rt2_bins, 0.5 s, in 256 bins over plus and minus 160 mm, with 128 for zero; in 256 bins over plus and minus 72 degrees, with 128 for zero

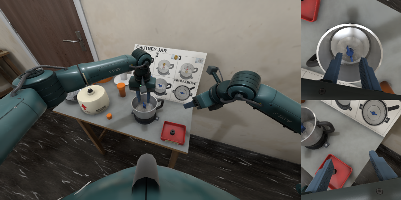R 459 -194 171, 52 26 -82, 46 -89 1, 70. L 530 19 124, 1 0 -100, 17 99 0, 34. Base. Head -1 44. Camera 111 -2 531, 72 -2 -70, -3 -100 0

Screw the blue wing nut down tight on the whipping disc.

0 128 128 128 128 128 128 93 106 183 150 119 106 146 93 128 128 128 128 128
